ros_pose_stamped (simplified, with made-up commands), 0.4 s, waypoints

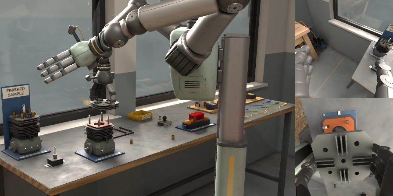R 463 -112 244, 0 0 -100, 80 -60 0, 106, tips 0 -63 145, 23 60 147, 0 61 147, -23 61 147. L 470 422 469, 86 -7 -50, -8 -100 0, 126, tips 0 76 145, 23 -74 147, 0 -74 147, -23 -74 147. Base. Camera -22 1624 661, 16 -96 -22, -99 -16 1
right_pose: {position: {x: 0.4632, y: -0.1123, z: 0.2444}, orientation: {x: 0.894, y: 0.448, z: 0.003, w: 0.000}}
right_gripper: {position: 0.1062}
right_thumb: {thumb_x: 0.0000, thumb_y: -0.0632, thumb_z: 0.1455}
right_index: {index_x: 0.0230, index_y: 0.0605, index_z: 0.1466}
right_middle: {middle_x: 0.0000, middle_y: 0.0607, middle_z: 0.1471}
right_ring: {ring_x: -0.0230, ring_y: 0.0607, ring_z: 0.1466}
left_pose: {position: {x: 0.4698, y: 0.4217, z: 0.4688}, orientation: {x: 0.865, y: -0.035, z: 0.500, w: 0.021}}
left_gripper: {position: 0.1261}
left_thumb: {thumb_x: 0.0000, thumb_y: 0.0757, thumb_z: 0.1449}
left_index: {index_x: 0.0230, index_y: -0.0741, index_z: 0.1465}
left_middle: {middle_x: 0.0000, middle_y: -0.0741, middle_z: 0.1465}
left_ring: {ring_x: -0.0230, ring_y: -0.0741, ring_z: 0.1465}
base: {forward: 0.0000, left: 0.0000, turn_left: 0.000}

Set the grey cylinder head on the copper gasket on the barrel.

right_pose: {position: {x: 0.4523, y: -0.1047, z: 0.2376}, orientation: {x: 0.893, y: 0.451, z: 0.002, w: 0.000}}
right_gripper: {position: 0.0911}
right_thumb: {thumb_x: 0.0000, thumb_y: -0.0339, thumb_z: 0.1461}
right_index: {index_x: 0.0230, index_y: 0.0437, index_z: 0.1478}
right_middle: {middle_x: 0.0000, middle_y: 0.0471, middle_z: 0.1485}
right_ring: {ring_x: -0.0230, ring_y: 0.0449, ring_z: 0.1479}
left_pose: {position: {x: 0.4698, y: 0.4219, z: 0.4687}, orientation: {x: 0.865, y: -0.035, z: 0.500, w: 0.021}}
base: {forward: 0.0000, left: 0.0001, turn_left: 0.000}
